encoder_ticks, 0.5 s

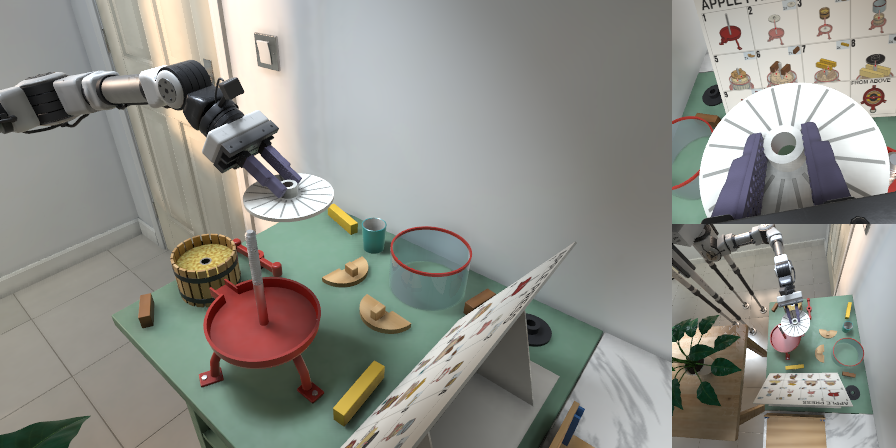R joints -33 91 80 90 88 44 0, 881 -270 323, 44 -70 -55, -84 -54 0, 27. Torso joints 646. Base. Camera 701 -851 646, 34 76 -55, 90 -43 -2
1675,3088,2954,3071,3051,2548,2051,27,646,0,0,2048

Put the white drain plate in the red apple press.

1651,3114,2977,3200,3137,2525,1895,18,646,0,0,2048
